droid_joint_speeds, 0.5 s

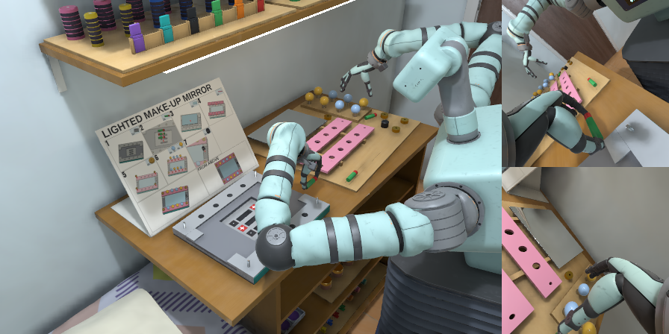R joints 77 131 -54 124 116 -57 47, 468 -426 135, 0 0 -100, 100 -8 0, 81, tips 13 -10 103, 18 89 104, 3 90 105. L joints 87 53 -47 113 130 -88 0, 460 34 66, 0 -1 -100, 21 98 -1, 30, tips 13 -10 105, 13 -67 105, 5 -37 53. Torso joints 95. Base. Camera 147 934 754, 40 -73 -56, -89 -45 -5

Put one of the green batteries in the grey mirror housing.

[0.00, 0.00, 0.00, 0.00, 0.00, 0.00, 0.00, 0.00, 0.000, 0.000, 0.000, 0.000, 0.000, 0.000, 0.000, 0.000, 0.000, -0.25, 0.44, 0.21, -0.39, 0.51, -0.35, -0.67, 0.82, 0.000, 0.000, 0.000, 0.000, 0.000, 0.000, 0.000, 0.000, 0.000, 0.000, 0.000, 0.000, 0.000]
